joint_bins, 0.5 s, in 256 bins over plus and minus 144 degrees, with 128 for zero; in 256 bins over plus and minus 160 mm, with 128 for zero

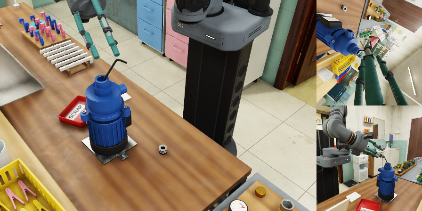R joints -18 61 28 107 25 102 29, 569 53 297, 34 83 -45, -82 49 30, 50. Torso joints 752. Base. Camera 1048 639 732, -58 -50 -64, -66 75 1

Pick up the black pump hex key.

106 130 104 130 113 93 159 52 128 128 128 128
